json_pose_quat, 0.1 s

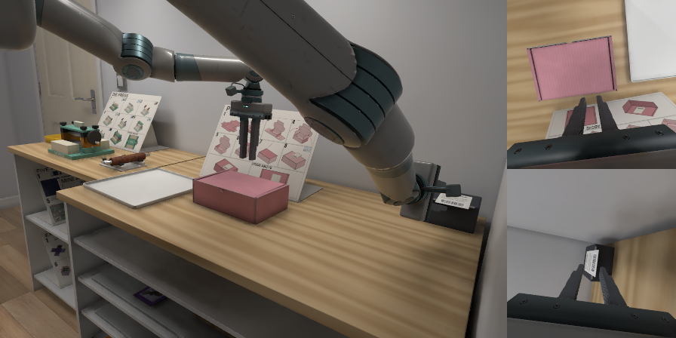R 877 -488 100, 94 -15 -30, -30 -2 -95, 39. L 728 42 135, -5 0 -100, -8 100 0, 26. Base. Camera -53 -666 375, 73 64 -26, 67 -75 4
{"right": {"position": [0.877, -0.488, 0.100], "rotation": [0.370, -0.543, 0.595, -0.463], "gripper": 0.039}, "left": {"position": [0.728, 0.042, 0.135], "rotation": [0.027, 0.039, -0.999, 0.000], "gripper": 0.026}, "base": [0.000, 0.000, 0.000]}

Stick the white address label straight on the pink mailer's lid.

{"right": {"position": [0.856, -0.516, 0.100], "rotation": [0.360, -0.532, 0.606, -0.469]}, "left": {"position": [0.728, 0.020, 0.135], "rotation": [0.028, 0.019, -0.999, -0.001]}, "base": [0.001, -0.005, 0.028]}
